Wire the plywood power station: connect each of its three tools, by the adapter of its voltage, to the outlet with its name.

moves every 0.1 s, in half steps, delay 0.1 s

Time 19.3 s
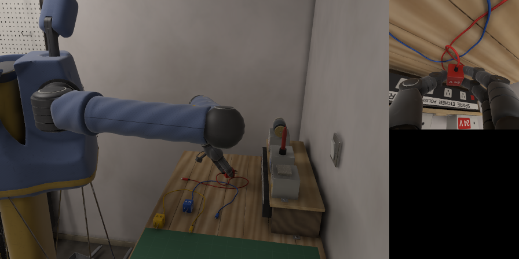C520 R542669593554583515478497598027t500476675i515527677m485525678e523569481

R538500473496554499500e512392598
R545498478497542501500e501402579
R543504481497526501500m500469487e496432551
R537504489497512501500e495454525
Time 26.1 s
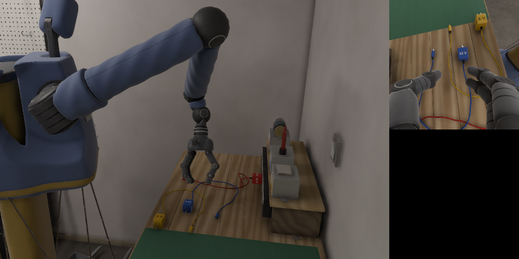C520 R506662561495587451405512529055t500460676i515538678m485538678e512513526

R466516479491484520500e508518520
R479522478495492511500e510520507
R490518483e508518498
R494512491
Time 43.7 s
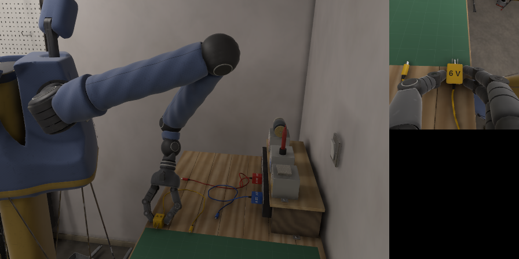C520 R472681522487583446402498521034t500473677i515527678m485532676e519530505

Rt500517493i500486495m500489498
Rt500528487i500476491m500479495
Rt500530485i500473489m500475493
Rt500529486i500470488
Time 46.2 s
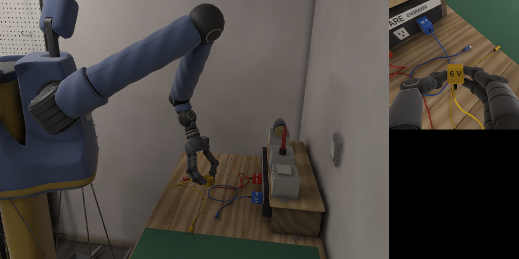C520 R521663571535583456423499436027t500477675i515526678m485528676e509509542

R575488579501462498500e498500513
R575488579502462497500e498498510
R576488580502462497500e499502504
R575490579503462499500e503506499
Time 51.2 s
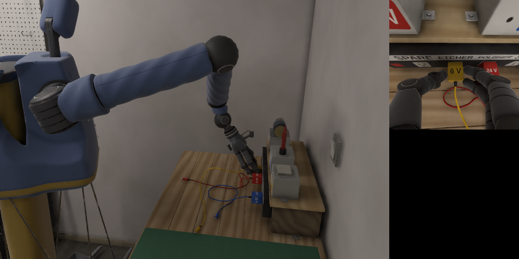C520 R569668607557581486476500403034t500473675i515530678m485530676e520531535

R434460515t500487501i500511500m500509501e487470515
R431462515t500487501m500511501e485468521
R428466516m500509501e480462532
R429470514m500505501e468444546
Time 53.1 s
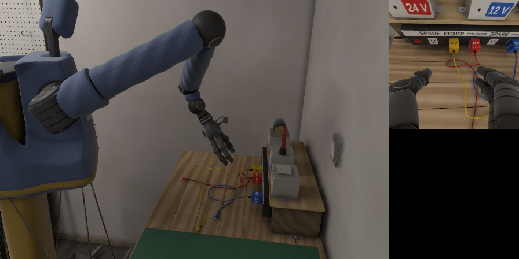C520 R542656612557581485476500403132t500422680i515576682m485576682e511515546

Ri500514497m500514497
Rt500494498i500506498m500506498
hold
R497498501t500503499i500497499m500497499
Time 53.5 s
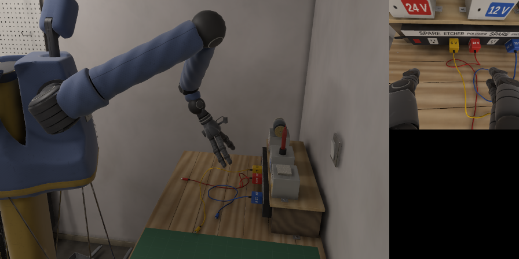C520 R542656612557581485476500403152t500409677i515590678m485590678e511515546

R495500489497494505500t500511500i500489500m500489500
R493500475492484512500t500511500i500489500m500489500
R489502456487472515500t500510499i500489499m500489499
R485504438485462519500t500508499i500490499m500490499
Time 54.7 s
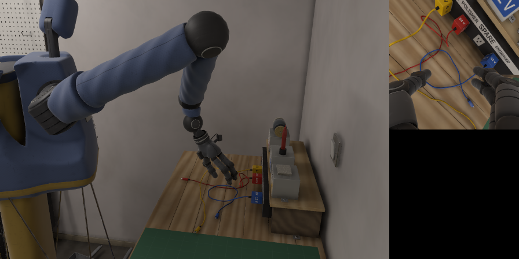C520 R531662562546589503560471425087t500439677i515548677m485548677e506515479

R479508408481452521500t500510500i500487484m500487484
R482508417482456529500t500510500i500488486m500488486
R488506433487464537500t500511495i500489491m500489491e460550392
R494504449489470544500t500512489i500490497m500490497e479578410
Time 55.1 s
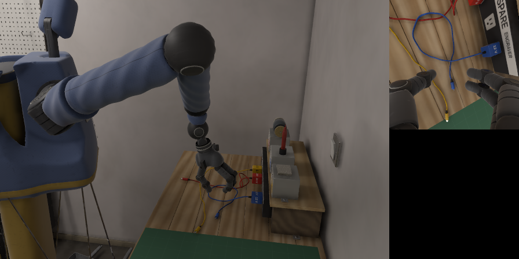C520 R527664544526596504586479453058t500451676i515532661m485532661e496523451

R494520459490476542500t500512484i500494499m500494499e501594440
R496540468493482534500t500512487i500495500m500495500e512578472
R496546481495490521500t500509492i500497500m500497500e517552497
R497538493497496508500t500507497e514544497
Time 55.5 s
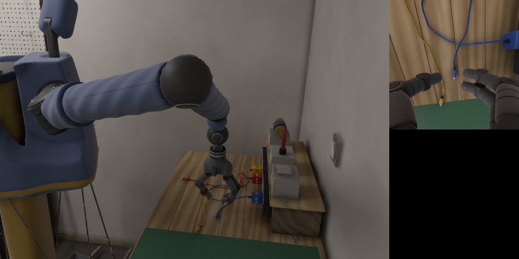C520 R526672536501600501594500466035t500467659i515525660m485525660e497538443

R494526501t500506499e511546495
R494516501t500505500i500499500e506538492
Re502524494
Rt500504499i500498499m500498499
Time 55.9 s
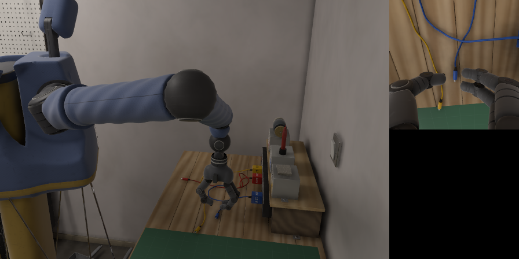C520 R526677536500600501594500467028t500473658i515524660m485524660e499545442

Rt500500499i500499500m500499500
R499498502t500502499i500497499m500497499
R499500502t500500501i500501501m500501501
R499510502499500502500i500501500m500501500
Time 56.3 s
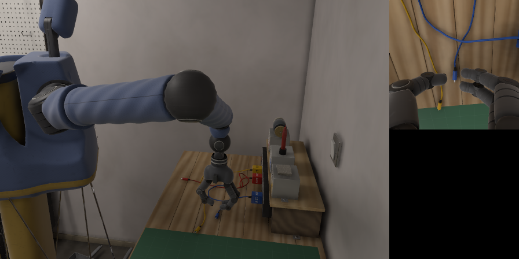C520 R526677536500600501594500467024t500475658i515522660m485522660e499545442

R501522503
R502528504498502499500i500501500
R501528503498502499500
R497526501
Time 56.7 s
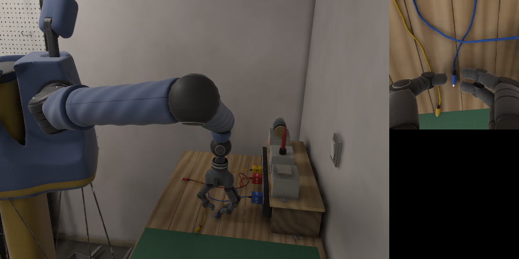C520 R527682536500600500594500466026t500475659i515523660m485523660e501547444

R497522501
R499516502
R499510502
R497504501
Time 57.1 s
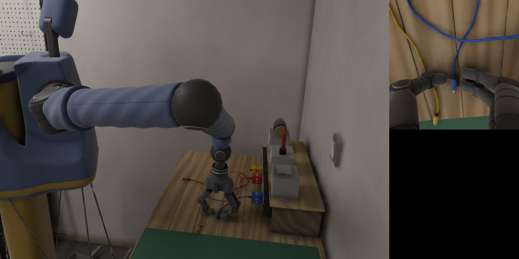C520 R527687536500600499594500466026t500475658i515523659m485523660e502550445

Rt500505500i500496500m500496500
R497504501
Ri500496501m500496501
Rt500503501i500496501m500496501
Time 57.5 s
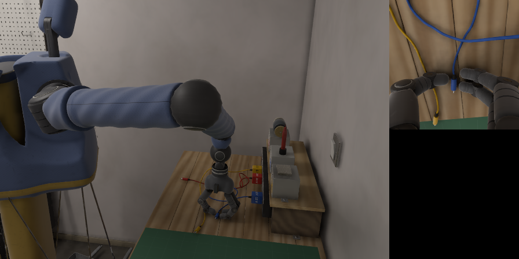C520 R527687536500600500594500466018t500479658i515520659m485520659e502551444

Ri500496501m500496501
Rt500503501i500496501m500496501
Rt500503500i500496500m500495500
Rt500503500i500496500m500495500
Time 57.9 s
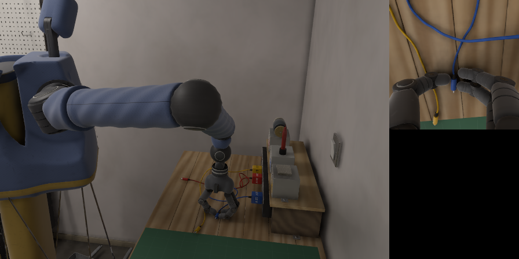C520 R527687536500600500594500466011t500482658i515516660m485516660e502550444

Rt500503500i500496500m500495500
Rt500503501i500496501m500496501
Rt500498501i500496501m500501501
Ri500496501
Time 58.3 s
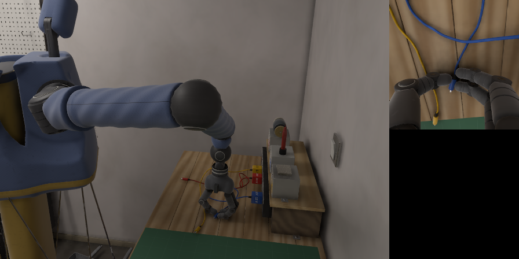C520 R527687536500600500594500466005t500484658i515512660m485512660e502551444

Ri500495500
Rt500501500i500501500m500500501
Rt500503500i500500499m500498500
Rt500505499i500499499m500497499
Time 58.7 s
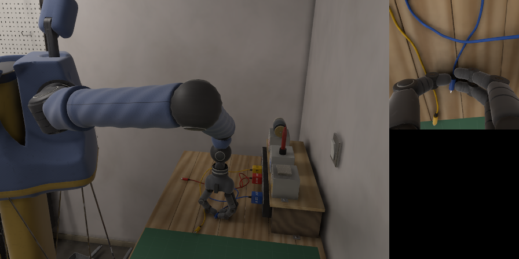C520 R527687536500600500594500466005t500483658i515509659m485512660e502551444

Rt500505498i500497499m500496499
hold
hold
R496494502t500506497i500496498m500495498
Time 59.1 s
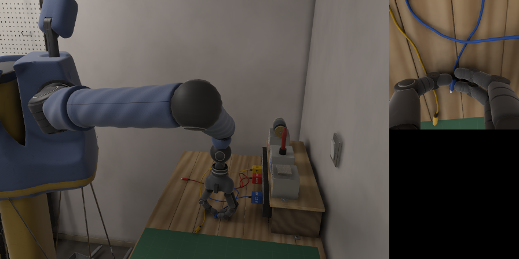C520 R527687536500600500594500466003t500485658i515510659m485512659e502551445

R496486502t500512493i500491495m500490495
R496478502t500519488i500485491m500484491
R494468501500502500500t500516491i500487493m500486493
R492454502500506500500t500513493i500489495m500488494
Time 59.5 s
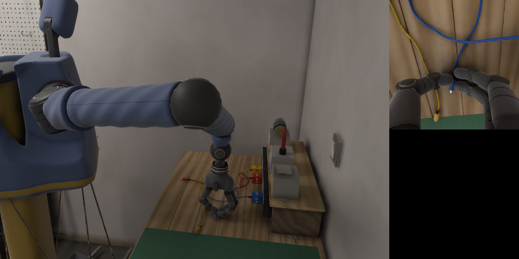C520 R526683536500600500594500465001t500487657i515509659m485511659e501549444

R491440503500510500500
R487432505500512500500t500513492i500488494e482468487
R487432505500514500500t500515491i500487493m500486493e481466489
R490434508502520497500t500517490i500486492m500485492e479472485
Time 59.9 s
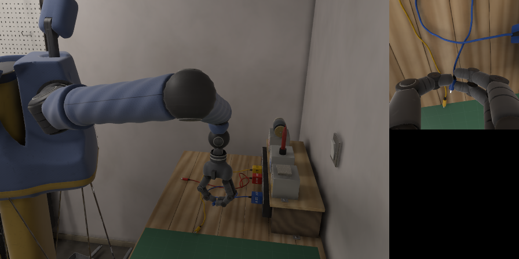C520 R524670537500600500590500457001t500486658i515509660m485511660e497542441

R495440511504530491500t500519488i500484490m500483490
R499456519507542483500m500483490
R506478523510554475500
R511488530514566473500t500520486i500483489m500482489
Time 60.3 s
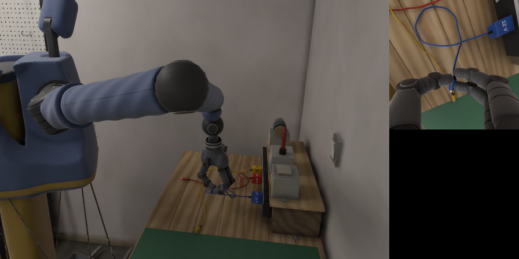C520 R525661540513599504572493431000t500487658i515509660m485511660e494539438

R513490534519574476500e505502506
R515490537524578480500
R517488539526580484500
R519490540528582491500e518504523
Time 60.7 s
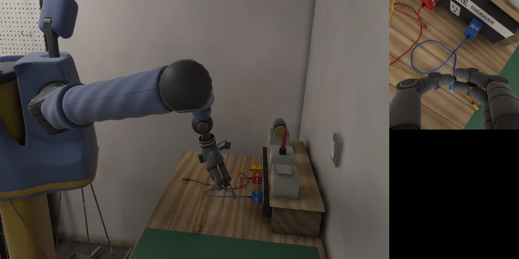C520 R529659548531595506522499402000t500487658i515508660m485511660e497539443

R519490540529582496500e519500525
R519488540532582500500e518502527
R520488541533584501500e517500524
R520488541533584501500
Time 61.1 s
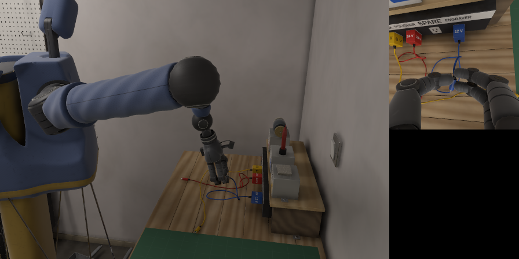C520 R534657555536593507468519407000t500487658i515508660m485511660e501538448

R520488541534584504500
R522488542535586505500e518506530
R522486542535586505500e517502531
R520486541534584507500e517508531
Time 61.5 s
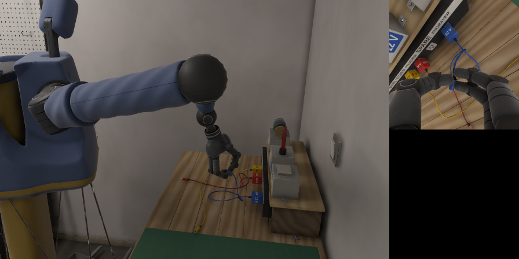C520 R539655564537592508420536453000t500487658i515508660m485511660e506538456

R520488541533584508500e518510527
R522488542534584511500e517510529
R522488542532584513500e516512526
R523486540530584516500e515510525
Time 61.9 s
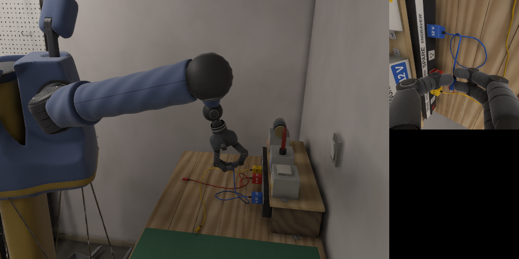C520 R545653574534594508409531528000t500487658i515508660m485511660e511538465

R523486540529586518500
R522486542525586520500
R522488542522584525500e515496545
R523486540514584529500e512470560
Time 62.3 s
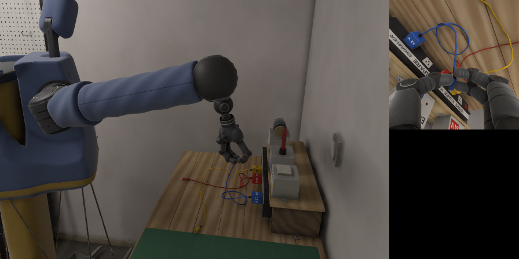C520 R550651583524597507443508582000t500487658i515508660m485511660e514539474

R523486540506582533500e513460580
R525488534500572534500e516476579
R527490528497560532500e513482572
R539492515497544525500e508484562
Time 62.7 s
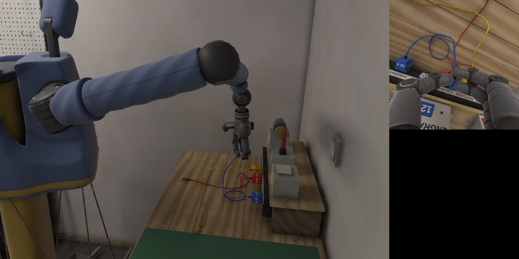C520 R555649590501600502494498600000t500487658i515508660m485511660e517532491

R557492503497526515500e509498547
R558496497498512506500t500518488i500484491m500483491e510510531
R548498494t500515490i500487492m500486492e508510520
R532496496e505506513
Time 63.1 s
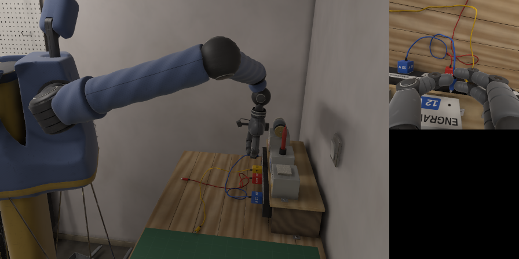C520 R567648589493600501507499600000t500487658i515508660m485510660e519531498

R518496498t500515491i500487493m500486493e503506509
R507498500e503506507
R502498501
R499496502500502500500
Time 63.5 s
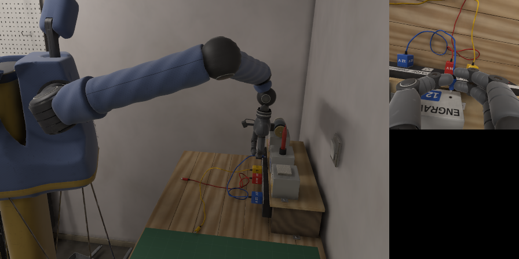C520 R570648589494600501507499600000t500487659i515508661m485510661e519531499

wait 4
R496496502
hold
hold
hold
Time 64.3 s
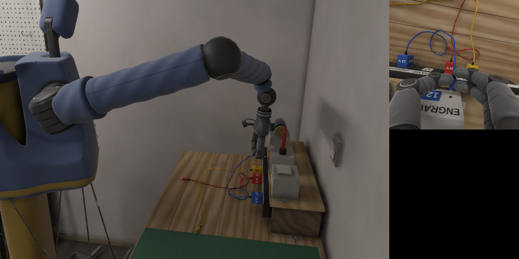C520 R570648589493600501507499600000t500487659i515508661m485510661e519531499

R507498500500494500500
R517500500500488500500
R517506500
R514508500
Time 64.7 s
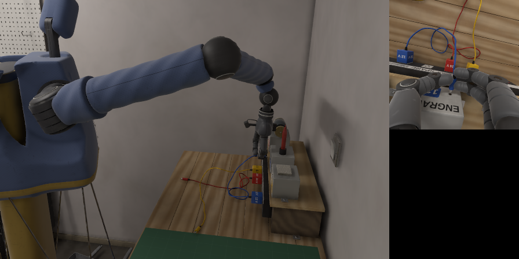C520 R574649589493600501502499600000t500487659i515508661m485510661e519532501

R511504498
R511496498
R514494497t500516489i500486491m500485491
R516498499t500518488i500484490m500484490
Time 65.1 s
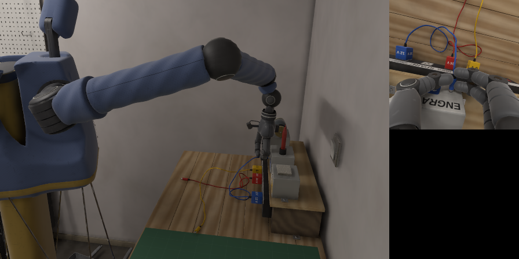C520 R576649588493600501502499600000t500487659i515508661m485510661e520533502

R513500499t500520486i500483489m500482489
R511498498t500521485i500482488
R507498500m500481489
hold
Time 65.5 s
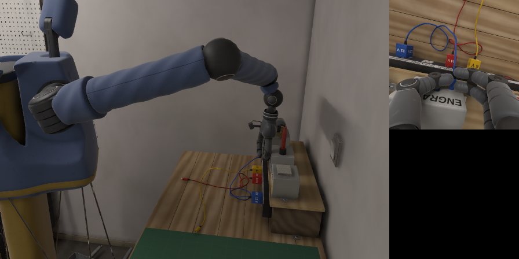C520 R577649588493600501502500600000t500487659i515508661m485510661e520533502

hold
R503498502
R499498502t500520486m500482489
Rt500514490i500490492m500489492
Rt500500498i500504497m500502497
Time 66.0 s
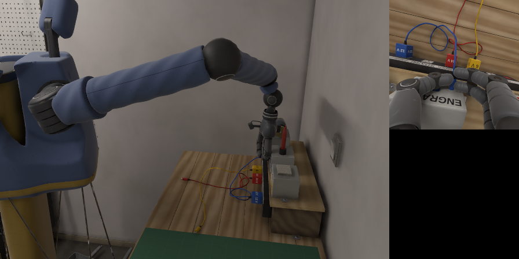C520 R577650588494600501502499600000t500487659i515508661m485510660e520533502

Rt500490501i500513499m500511499
Rt500488502i500514500m500512500
Rt500488502i500512501m500511501
Rt500491501i500505501m500505501
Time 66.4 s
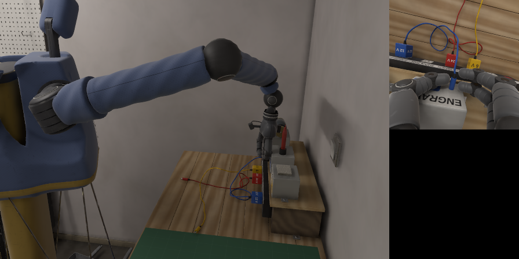C520 R577650588494600501503500600022t500477660i515522660m485522660e520533502

Rt500494500i500501500
R496494499t500497499m500499500
R484486501500496500500
R469476506500492500500t500499499i500501500m500501500
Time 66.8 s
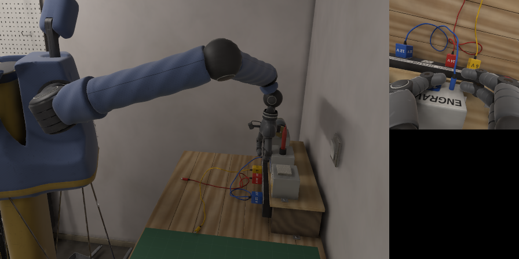C520 R576649588494600501502499600028t500472659i515523660m485523660e519532501

R454466507501484498500t500501500m500501500e489474485
R443460504502478494500t500503500e482466470
R445468491504468483500e478470448
R452480479505456472500
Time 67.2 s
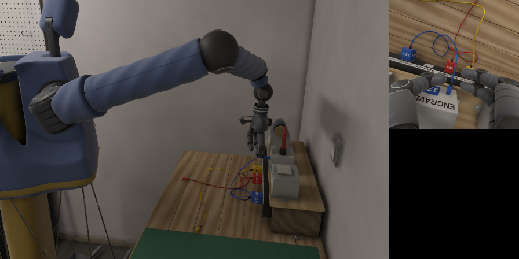C520 R567643589498600501489499599027t500474658i515524660m485524660e517527497

R456488465506442463500
R458492456505432457500
R457496450497424459500e457488400
R455498449486420464500e459486418
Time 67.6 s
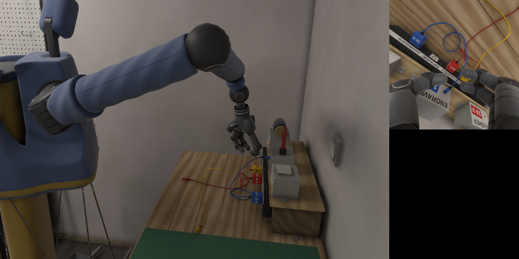C520 R557641579528596510440509579026t500475658i515524660m485524660e506520472

R454500451479420471500e465490432
R453502448473420476500e473516427
R454504446468420480500e478534426
R454508444464420482500
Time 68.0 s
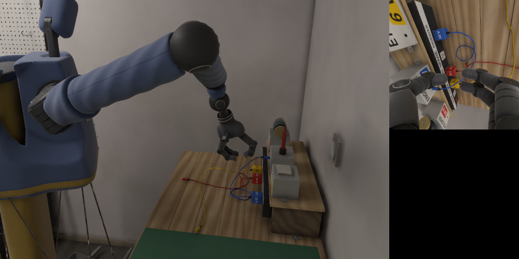C520 R548642567539591513410535527026t500475658i515524660m485524660e500522457

R456506445461420485500
R454508446460420487500e478524448
R453512448459422489500e482542441
R454514446459422489500e478530451
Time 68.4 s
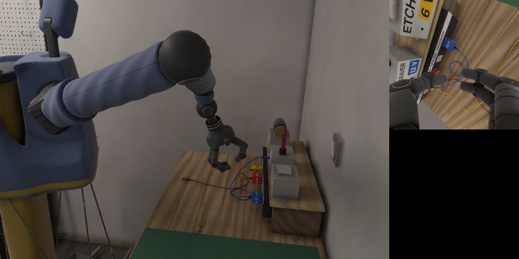C520 R538644555542590511418542461026t500475658i515524660m485524660e495526446

R456516445458420490500
R454516446457420492500
R454520446456422494500
R456520448457422495500e474518460
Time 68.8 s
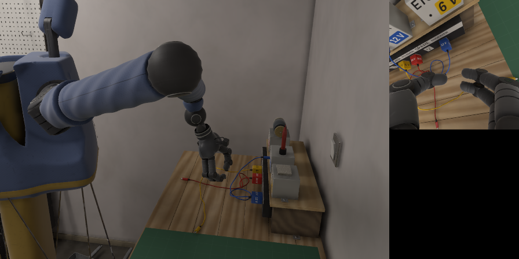C520 R530648544543590508454529416026t500475658i515524660m485524660e490529439

R456524448457420499500e472520456
R456524448457420502500e472524456
R458526449462424505500e468530451
R460526453466426510500e467530450
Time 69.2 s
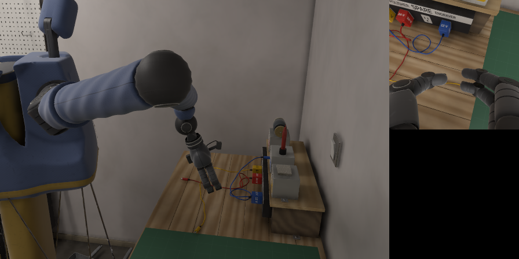C520 R520654530539592504519496402026t500475658i515524660m485524660e483534428

R463526455470428518500e465532452
R465526456474430523500e466532454
R466526457479432530500e468530458
R470526459485434536500e476526468
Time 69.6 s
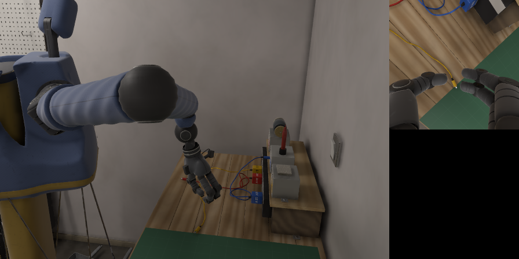C520 R512661520521598502568487428026t500475658i515524660m485524660e477540420

R477534467490444535500e491524484
R482546477493458527500e508530496
R487550486496474517500e514546497
R493544495e511548495
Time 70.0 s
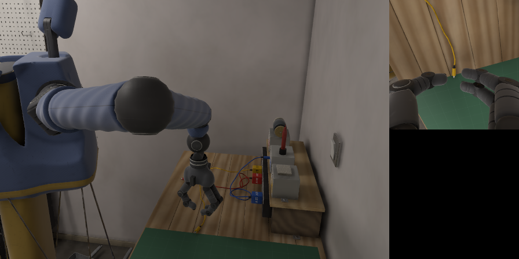C520 R508669514501600501588499453026t500475658i515524660m485524660e477543418

R496532499499498502500
R497520501
R496508502
hold
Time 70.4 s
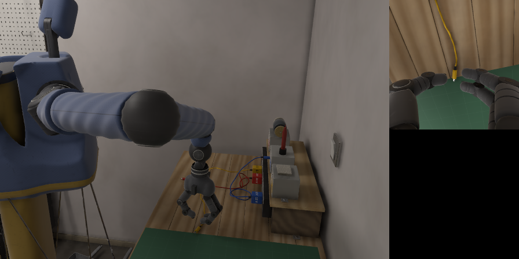C520 R507676514499600500590501455026t500475658i515524660m485524660e479550419

R499498502
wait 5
R499496502
hold
hold
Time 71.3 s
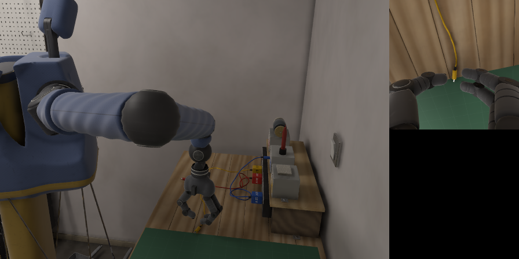C520 R508676514500600500589500455026t500475658i515524660m485524660e479550419

hold
R499512504
R499526504501502498500
R501530503e502532494
R499528502e501542491
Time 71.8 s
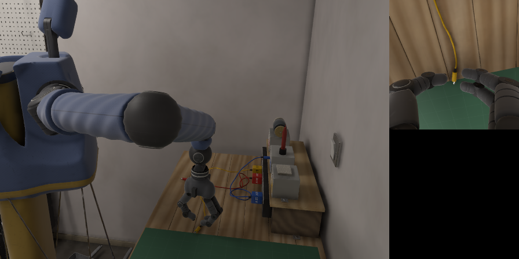C520 R508680514500600500589500455026t500475658i515524660m485524660e481553419

R499526502e502536494
R497524501e501524498
R496518502e499514497
R496510502e498510496
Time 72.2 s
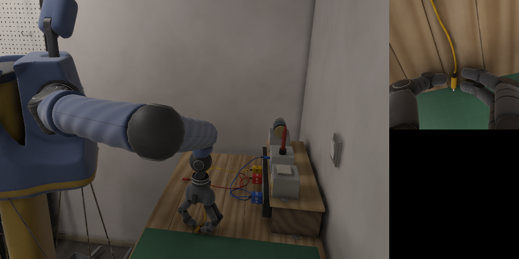C520 R508687514500600500589500454026t500475658i515524660m485524660e482558419

Re499508497
R497504501t500504501i500496501m500496501
hold
Ri500496501m500496501
